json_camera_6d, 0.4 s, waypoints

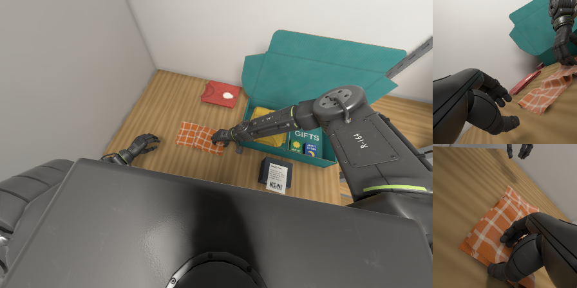R 18 1 740, -5 40 92, -96 -28 7, 37, tips 14 15 105, 18 64 105, 4 65 106, -11 65 102, -23 66 92. L -282 0 675, 47 -13 87, -46 81 37, 23, tips 13 -21 105, 18 -57 106, 3 -57 105, -11 -58 102, -24 -59 92. Base. Camera 1491, 0 -41 -91
{"right": {"position": [0.018, 0.001, 0.740], "rotation": [-0.283, 0.875, -0.393, -0.958, -0.280, 0.068], "gripper": 0.037, "thumb": [0.014, 0.015, 0.105], "index": [0.018, 0.064, 0.105], "middle": [0.004, 0.065, 0.106], "ring": [-0.011, 0.065, 0.102], "little": [-0.023, 0.066, 0.092]}, "left": {"position": [-0.282, 0.000, 0.675], "rotation": [0.749, 0.579, -0.322, -0.462, 0.805, 0.372], "gripper": 0.023, "thumb": [0.013, -0.021, 0.105], "index": [0.018, -0.057, 0.106], "middle": [0.003, -0.057, 0.105], "ring": [-0.011, -0.058, 0.102], "little": [-0.024, -0.059, 0.092]}, "base": [0.000, 0.000, 0.000]}

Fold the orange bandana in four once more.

{"right": {"position": [0.018, 0.004, 0.743], "rotation": [-0.283, 0.875, -0.394, -0.958, -0.278, 0.071], "gripper": 0.038, "thumb": [0.013, 0.014, 0.104], "index": [0.017, 0.064, 0.105], "middle": [0.004, 0.065, 0.105], "ring": [-0.011, 0.065, 0.102], "little": [-0.023, 0.066, 0.092]}, "left": {"position": [-0.282, 0.000, 0.675], "rotation": [0.749, 0.578, -0.322, -0.462, 0.806, 0.371], "gripper": 0.023, "thumb": [0.012, -0.021, 0.105], "index": [0.018, -0.057, 0.106], "middle": [0.003, -0.057, 0.105], "ring": [-0.011, -0.058, 0.102], "little": [-0.023, -0.058, 0.092]}, "base": [0.000, 0.000, 0.000]}
